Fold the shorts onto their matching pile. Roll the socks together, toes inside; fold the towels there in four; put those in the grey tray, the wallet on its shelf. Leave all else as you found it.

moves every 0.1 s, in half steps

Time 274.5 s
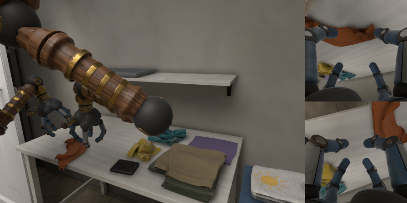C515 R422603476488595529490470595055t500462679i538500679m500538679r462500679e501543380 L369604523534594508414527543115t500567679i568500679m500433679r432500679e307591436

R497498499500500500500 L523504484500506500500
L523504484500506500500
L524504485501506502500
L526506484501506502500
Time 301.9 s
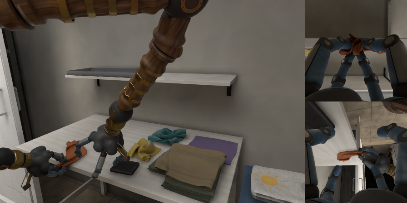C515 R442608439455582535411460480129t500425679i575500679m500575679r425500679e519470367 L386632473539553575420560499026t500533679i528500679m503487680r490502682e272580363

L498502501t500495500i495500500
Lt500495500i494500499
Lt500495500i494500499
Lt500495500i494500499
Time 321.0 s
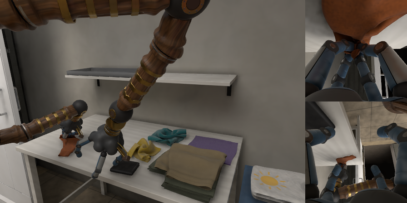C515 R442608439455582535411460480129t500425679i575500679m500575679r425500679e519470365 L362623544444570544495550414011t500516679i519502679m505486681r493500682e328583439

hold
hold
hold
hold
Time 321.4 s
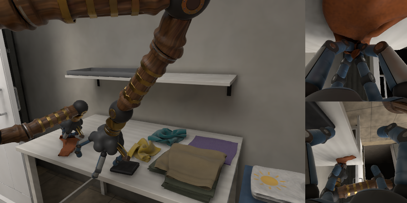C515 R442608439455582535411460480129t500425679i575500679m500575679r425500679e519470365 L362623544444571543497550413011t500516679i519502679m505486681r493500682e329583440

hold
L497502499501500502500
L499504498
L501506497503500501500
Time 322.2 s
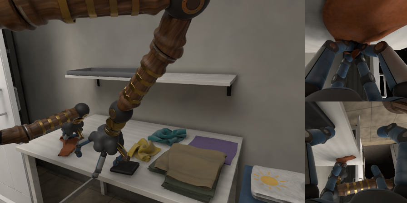C515 R442608439455582535411460480129t500425679i575500679m500575679r425500679e519470365 L363625544442568544495551414011t500516679i519502679m505486681r493500682e329583439

L497500499502502499500
hold
L496500497500500500500
hold
L498498501t500490493i484498490m495520486r521500488
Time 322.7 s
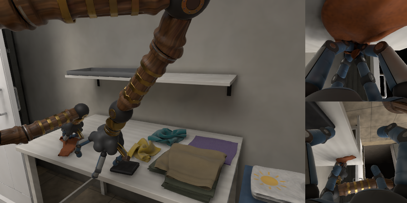C515 R442608439455582535411460480129t500425679i575500679m500575679r425500679e519470365 L363625544442568545495552415011t500516679i519502679m505486681r493500682e329583439

L498496501t500504497i500498496m495500494r497500496
Lt500516500i513498500m495483498r477500498
L496496500t500518501i516498501m496479499r472500496
L496494500t500516502i517498503m498478501r470500497
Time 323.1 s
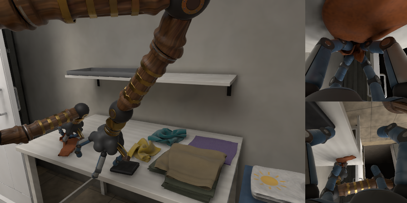C515 R442608439455582535411460480129t500425679i575500679m500575679r425500679e519470365 L363625544442568545495552415036t500530678i528501678m500474678r478500679e329583439

Lt500506500i508499501m500490500r486500499
L497496499t500501500i502500500m500497500r496500500
L497496499r499500500
L497496499t500494498i491500497m500508497r507500497
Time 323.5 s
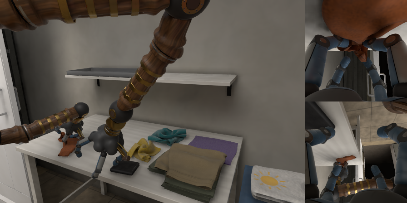C515 R442608439455582535411460480129t500425679i575500679m500575679r425500679e519470365 L362624544442568545495552415052t500536679i536500679m500464678r464500678e329583439

L497496499t500489496i483500494m500515494r515500494
L498496501t500487494i481500491m500519492r518500492
L496496502t500492497i489500495m500511496r511500496
L496496500t500499500i499500500m500501500r501500500
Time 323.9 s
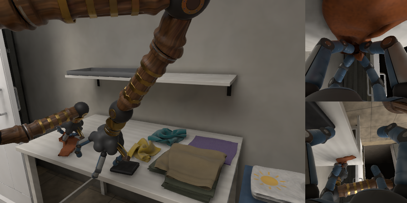C515 R442608439455582535411460480129t500425679i575500679m500575679r425500679e519470365 L362623545442568545495552415022t500523673i518500671m500482672r480500671e329583439

L497496499t500504503i506500504m500494504r494500504
L499496498t500504503i507500504m500493504r493500504
Lt500504503i506500504m500494504r494500504
Li504500503m500495503r496500503
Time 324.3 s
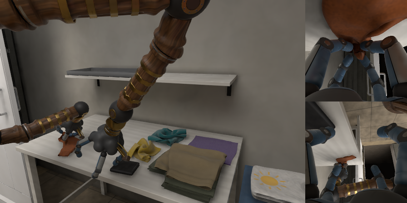C515 R442608439455582535411460480129t500425679i575500679m500575679r425500679e519470365 L362623544442568545495552415033t500527677i524500676m500475676r474500676e329583439

Li503500502r497500502
hold
hold
L502494495500498500500i501500501r499500501
L508490489m500499501
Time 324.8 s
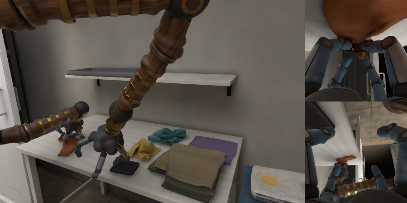C515 R442608439455582535411460480129t500425679i575500679m500575679r425500679e519470365 L363622544442568545495552415037t500528678i527500678m500472678r471500678e329583439

L513484486t500504501i506500501m500495501r496500501
L514478484497500499500t500506501i507500501m500493501r495500501
L511474487492506498500
L506474490486512496500
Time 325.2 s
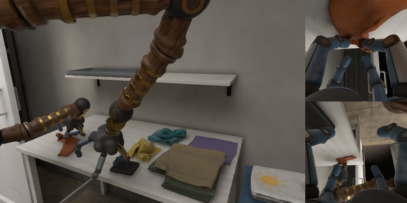C515 R442608439455582535411460480129t500425679i575500679m500575679r425500679e519470365 L367618541444571544493548413049t500534679i534500679m500466679r466500679e330583439

L502474495481516494500m500499500r499500500
L500474496480516492500
L499482498486510496500
L499494498495504498500
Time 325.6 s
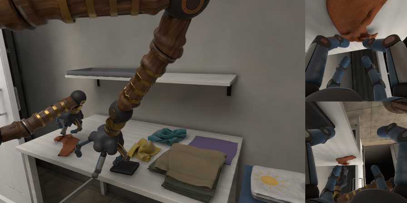C515 R442608439455582535411460480129t500425679i575500679m500575679r425500679e519470366 L367614540451577540486539409050t500534679i535500679m500465679r465500679e329583440

hold
L497500499
L497498499499500498500t500503500i502500500m500498500r498500500
L497490499491508496500t500508500i508500500m500492500r492500500
L497482499483516493500t500513500i513500500m500487500r487500500
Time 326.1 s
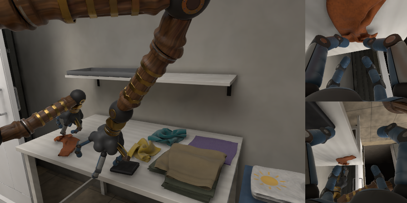C515 R442608439455582535411460480129t500425679i575500679m500575679r425500679e519470365 L368613540453579539484536408055t500538679i537500679m500463679r463500679e329583440

L496482502478520493500t500516500i517500500m500483500r483500500
L496488500477520492500t500512500i514500500m500486500r486500500
L497492499482522492500t500507500m500492500
L497496499485526492500
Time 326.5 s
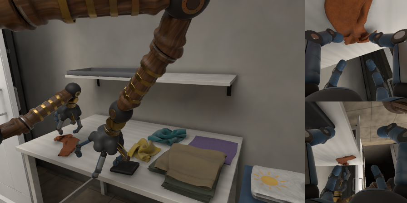C515 R442608439455582535411460480129t500425679i575500679m500575679r425500679e519470365 L368611540464587533470523407088t500554679i554500679m500446679r446500679e328583442

L496498500487528493500m500499500
L494498501487528493500
L494498501487528493500
L494498501489528492500
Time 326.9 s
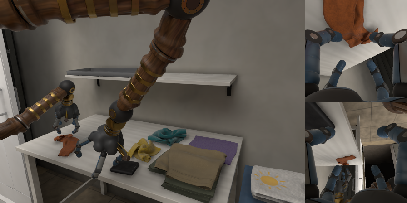C515 R442608439455582535411460480129t500425679i575500679m500575679r425500679e519470365 L368611540475592530451515414090t500555679i555500679m500446679r445500679e325583442

L496498500488528490500
L494500501486528491500
L494498501487526493500
L495498503489526492500
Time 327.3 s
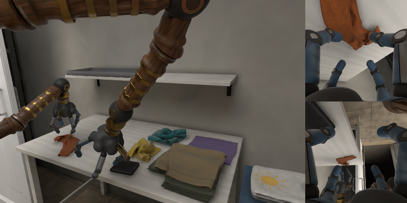C515 R442608439455582535411460480129t500425679i575500679m500575679r425500679e519470365 L367611540486595526437512424090t500555679i555500679m500445679r445500679e323584442

L493498504489528492500
L492500502487528493500
L492500502486528491500
L493500504486528491500
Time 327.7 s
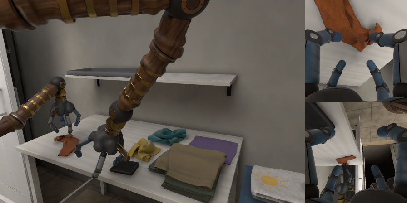C515 R442608439455582535411460480129t500425679i575500679m500575679r425500679e519470365 L367611541497598518420509440090t500555679i555500679m500445679r445500679e321583445

L493500504489528492500
L491498505489526492500
L490498503487526493500
L491500505486528491500
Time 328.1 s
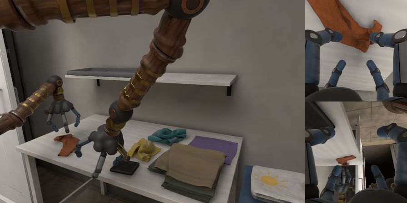C515 R442608439455582535411460480129t500425679i575500679m500575679r425500679e519470365 L366611541505599510411509455090t500555679i555500679m500445679r445500679e320581449

L489502506486528491500
L490500507489526492500
L492496506492522493500e474486536
L495500503493518495500e454486541
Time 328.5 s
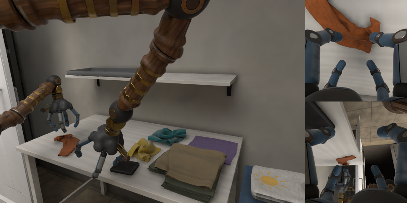C515 R442608439455582535411460480129t500425679i575500679m500575679r425500679e519470365 L365611542512599498404511476090t500555679i555500679m500445679r445500679e317579455

L490502503494514497500e457486539
L490502503491516496500e466484534
L491500505490518494500e470482537
L491500505492518493500e473482535
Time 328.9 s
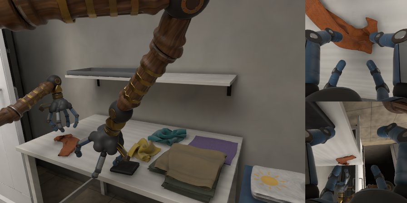C515 R442608439455582535411460480129t500425679i575500679m500575679r425500679e519470365 L364612543514599491402513487090t500555679i555500679m500445679r445500679e309576462

L493500504493514495500e480484526
L495498503496508497500e490488519
L496498500499504498500
hold
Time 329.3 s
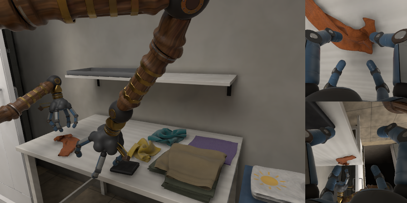C515 R442608439455582535411460480129t500425679i575500679m500575679r425500679e519470365 L363612544515598486401514495090t500555679i555500679m500445679r445500679e305574465

hold
hold
L496500502500502500500t500504500i504500500m500496500r496500500
L494500506t500510500i509500500m500490500r491500500
L490498507501504502500t500514500i514500500m500485500r486500500
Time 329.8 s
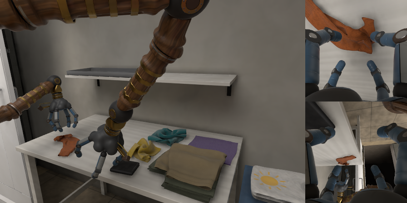C515 R442608439455582535411460480129t500425679i575500679m500575679r425500679e519470365 L362612544515598486401514496098t500559679i559500679m500442679r442500679e305574466

L488498511503506501500t500517500i517500500m500483500r483500500
L486500512503508501500t500517500i518500500m500482500r482500500
L488500511503508501500t500517500i518500500m500482500r482500500
L488498511504506503500t500517500i518500500m500482500r482500500
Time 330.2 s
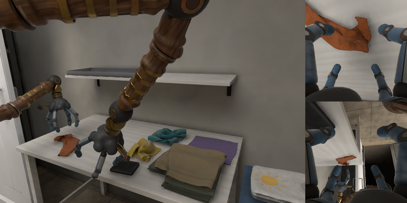C515 R442608439455582535411460480129t500425679i575500679m500575679r425500679e519470365 L360612547513598487401514501141t500581679i580500680m500420679r420500680e304573467

L488498511504506503500t500517499i518500499m500482499r482500499
L490500510501508502500t500514499i515500499m500486499r485500499
L489500508501508502500
L489500508504506503500t500503500i504500500m500496500
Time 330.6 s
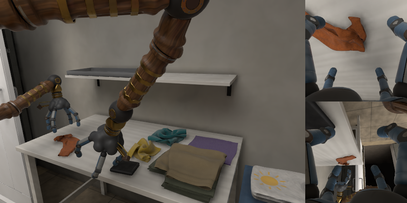C515 R442608439455582535411460480129t500425679i575500679m500575679r425500679e519470365 L358612550511599488401512507178t500599678i599500679m500402679r401500679e304572469

L489500508504506503500r499500500
L490500507503506501500
L489500506503506501500
L488500507503508501500
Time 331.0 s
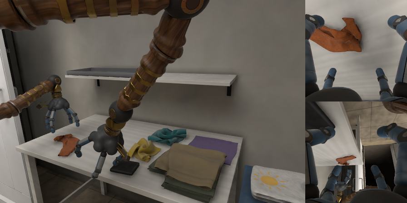C515 R442608439455582535411460480129t500425679i575500679m500575679r425500679e519470365 L356613552509599489401510512180t500600679i600500679m500400679r400500679e303571470

L488500507501508502500
L489502506502506504500
L489502506504506503500
L489502506503506501500
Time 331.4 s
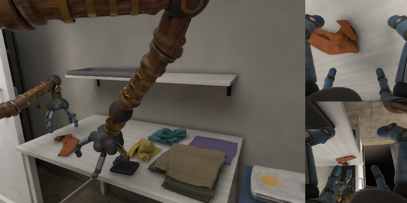C515 R442608439455582535411460480129t500425679i575500679m500575679r425500679e519470365 L353613553507599490402508518180t500600679i600500679m500400679r400500679e302570471

L489502506503506501500
L488504504503506501500
L487508505
L488514504
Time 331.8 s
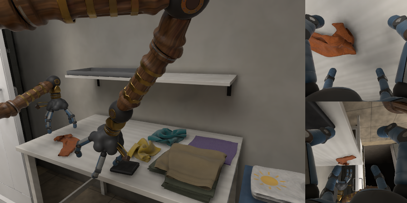C515 R442608439455582535411460480129t500425679i575500679m500575679r425500679e519470365 L351614555506599491403507522180t500600679i600500679m500400679r400500679e301570471

L490516503
L492518502
L496518500
L497518499
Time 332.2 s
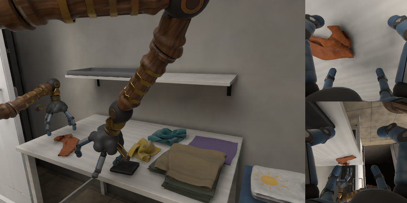C515 R442608439455582535411460480129t500425679i575500679m500575679r425500679e519470365 L350619556506599491403508522180t500600679i600500679m500400679r400500679e300571470

L496518497
L497520499
L499520498
L499520498
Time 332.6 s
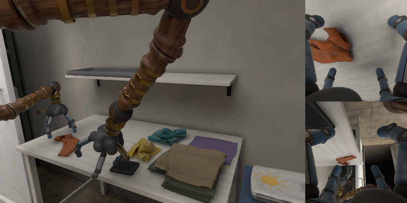C515 R442608439455582535411460480129t500425679i575500679m500575679r425500679e519470365 L350623556506599491403507522180t500600679i600500679m500400679r400500679e300572469

L499520498
L499516498
L499514498
L497510499
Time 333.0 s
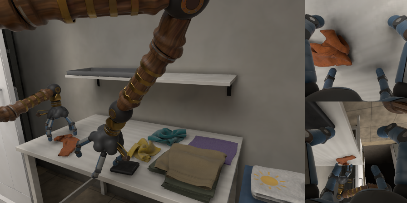C515 R442608439455582535411460480129t500425679i575500679m500575679r425500679e519470365 L350628556506599491403507522180t500600679i600500679m500400679r400500679e301572468

L497506499
L499502498
hold
hold
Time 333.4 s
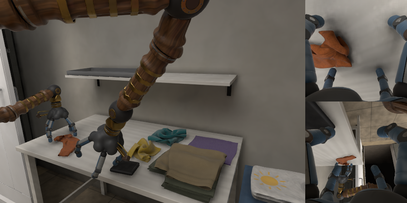C515 R442608439455582535411460480129t500425679i575500679m500575679r425500679e519470365 L350629556506599491403507522180t500600679i600500679m500400679r400500679e301572468

L497498499
Lt500496500i497500500m500503500r503500500
L498498496t500490500i492500500m500509500r508500500
L500498496t500488500i488500500m500512500r512500500
L502498495t500491500i488500500m500512500r512500500
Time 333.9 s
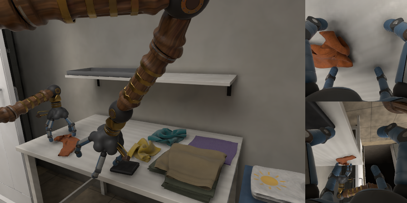C515 R442608439455582535411460480129t500425679i575500679m500575679r425500679e519470365 L350628555506599492403507522163t500591679i592500679m500408679r408500679e301573468

Lt500495500i488500500m500512500r512500500
L502498495497502499500t500496500i488500500m500512500r512500500
Lt500495500i488500500m500512500r512500500
L501500497t500493500i488500500m500512500r512500500
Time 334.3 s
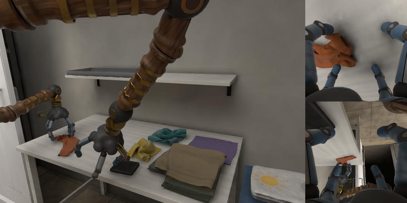C515 R442608439455582535411460480129t500425679i575500679m500575679r425500679e519470365 L350628554506599490403508522139t500583679i576500679m500424679r424500679e301572468

L502500495t500492500i488500500m500512500r512500500
L502498495499498498500t500491500i488500500m500512500r512500500
L502498495t500491500i488500500m500512500r512500500
L500498496497500499500t500490500i488500500m500512500r512500500
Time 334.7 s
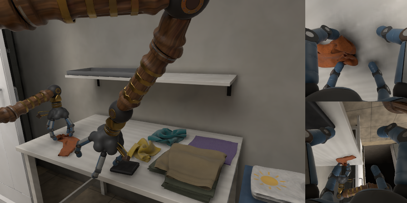C515 R442608439455582535411460480129t500425679i575500679m500575679r425500679e519470365 L351628553507599490403509521113t500571679i562500679m500439679r439500679e301573467

L500498496t500488500i488500500m500512500r512500500
L501498497t500488500i488500500m500512500r512500500
L502500495t500488500i489500500m500511500r511500500
L502500495499500498500t500488500i495500500m500505500r505500500
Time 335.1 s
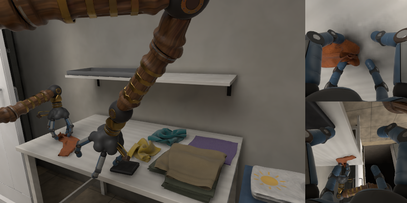C515 R442608439455582535411460480129t500425679i575500679m500575679r425500679e519470365 L352629553507599489403509522084t500556679i548500679m500453679r452500679e301573468

L502498495t500488500i496500500m500504500r504500500
L502498495497500499500t500499500i497500500r503500500
Lt500496499i488500497m500512497r512500497
L501498497499500498500t500496500i499500500m500501500r501500500
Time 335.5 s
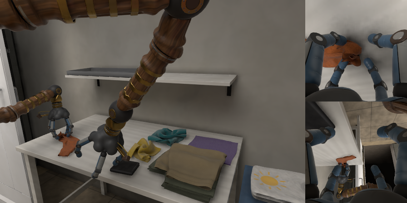C515 R442608439455582535411460480129t500425679i575500679m500575679r425500679e519470365 L353628552507599487403510521070t500549678i541500678m500459678r460500678e302573468

L503498496499500498500t500494499i495500498m500505498r505500498
L502498495499500498500t500500501i505500501m500495501r495500501
L502498495499500498500t500499501r496500501
L502500495497500499500
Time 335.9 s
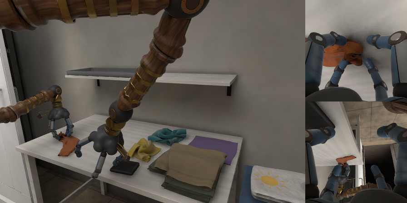C515 R442608439455582535411460480129t500425679i575500679m500575679r425500679e519470365 L353628551509599486403512521070t500546679i544500678m500456678r456500678e302573467

L502500495497500499500m500498501
hold
L501498497498500496500
L502498495496500497500
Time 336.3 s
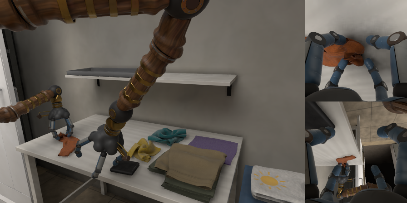C515 R442608439455582535411460480129t500425679i575500679m500575679r425500679e519470365 L354628551510598484403513521070t500544679i545500679m500455679r455500679e302573468

L502498495
L502498495497500499500
L502500495496500497500
hold
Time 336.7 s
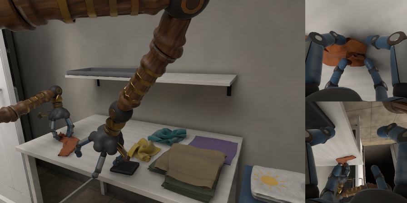C515 R442608439455582535411460480129t500425679i575500679m500575679r425500679e519470365 L355629550511598482403515521070t500544679i545500679m500455679r455500679e302572468

L500498496499500498500
L502498495496500497500
L502500495496500497500
L503500496496500497500
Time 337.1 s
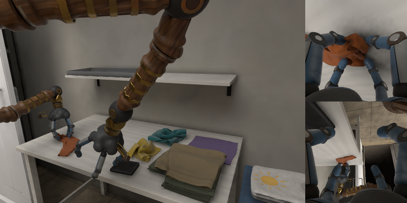C515 R442608439455582535411460480129t500425679i575500679m500575679r425500679e519470365 L356629549512597480403516520070t500544679i545500679m500455679r455500679e303572469

L502498495496500497500
L500498496496500497500
L500500496496500497500
L502500495496500497500
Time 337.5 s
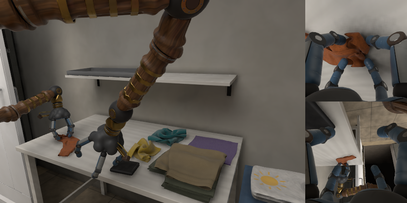C515 R442608439455582535411460480129t500425679i575500679m500575679r425500679e519470365 L356628548514597478404518520070t500544679i545500679m500455679r455500679e303572469

L502500495496500497500
hold
Lt500501499
hold
hold
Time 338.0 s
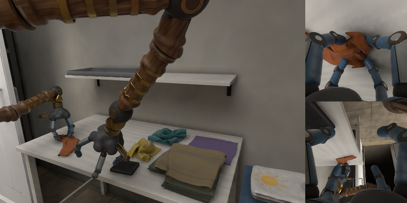C515 R442608439455582535411460480129t500425679i575500679m500575679r425500679e519470365 L356628548514596476404519520070t500545678i545500679m500455679r455500679e303571470

hold
Li499500500m500502500r501500500
Lt500497499i493500498m500508498r507500498
L497496499498500496500t500492497i486500495m500514495r514500495
L496490500493498495500t500486495i480500492m500520492r521500492
